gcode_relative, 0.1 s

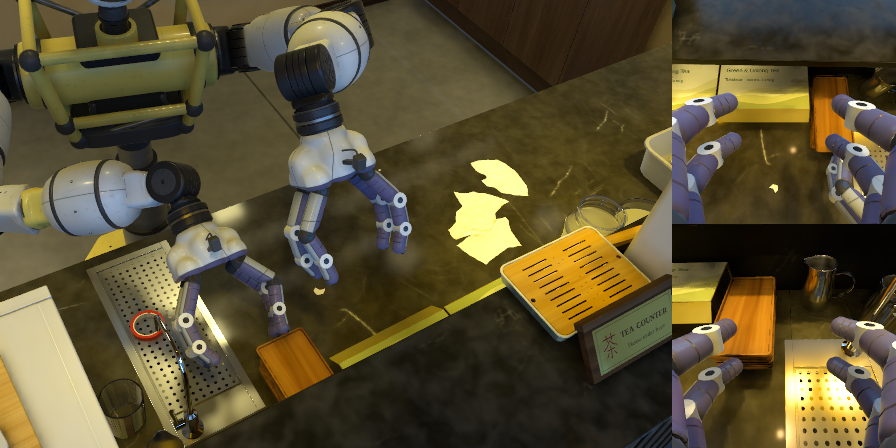R 1009 109 1058, 84 21 -50, 24 -97 0, 119, tips 29 -72 234, 29 73 235, -29 73 234, -29 -73 235. L 1000 324 1240, 60 15 -79, 24 -97 0, 119, tips 29 73 234, 29 -72 235, -29 -73 235, -29 73 235. Camera 1768 -55 2255, -62 27 -74, 31 95 8

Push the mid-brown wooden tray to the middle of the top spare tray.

T1 G91 G1 X4.7 Y1.6 Z-0.1 A0.0 B0.0 C0.0 S119.2
T2 G91 G1 X0.0 Y0.1 Z0.0 A0.0 B0.0 C0.0 S119.6
